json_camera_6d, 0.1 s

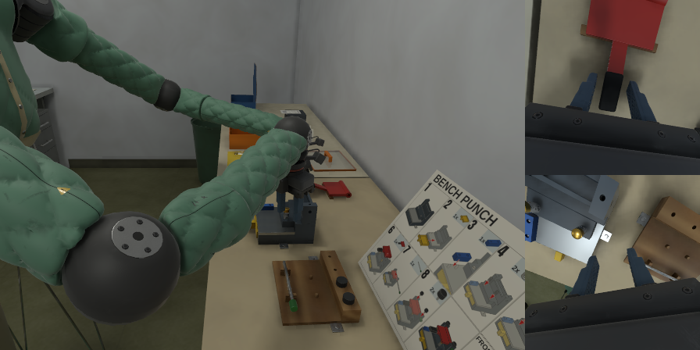R 68 94 886, 0 88 48, 69 34 -63, 44. L 169 32 1256, 33 85 41, 8 41 -91, 46. Base. Camera 1349, 3 -91 -41
{"right": {"position": [0.068, 0.094, 0.886], "rotation": [0.722, -0.333, 0.607, 0.692, 0.343, -0.635], "gripper": 0.044}, "left": {"position": [0.169, 0.032, 1.256], "rotation": [0.939, -0.336, -0.069, 0.081, 0.412, -0.908], "gripper": 0.046}, "base": [0.000, 0.000, 0.000]}

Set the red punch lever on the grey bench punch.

{"right": {"position": [0.068, 0.116, 0.851], "rotation": [0.603, -0.424, 0.676, 0.798, 0.313, -0.516], "gripper": 0.044}, "left": {"position": [0.169, 0.037, 1.259], "rotation": [0.938, -0.340, -0.070, 0.080, 0.410, -0.909], "gripper": 0.046}, "base": [0.000, 0.000, 0.000]}
